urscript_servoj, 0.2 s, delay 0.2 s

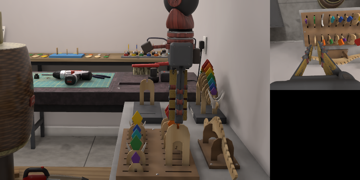R joints 30 45 23 66 0 46 -28, 650 -353 135, 0 0 -100, 3 100 0, 18. Torso joints 414. Camera 527 -1311 382, 2 98 -19, 100 -2 0
servoj([0.5201, 0.7780, 0.4027, 1.1540, 0.0029, 0.8028, -0.4904])
rq_move(220)
set_torso([0.414])

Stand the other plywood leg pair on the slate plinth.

servoj([0.5204, 0.8178, 0.4116, 1.1344, 0.0033, 0.7732, -0.4908])
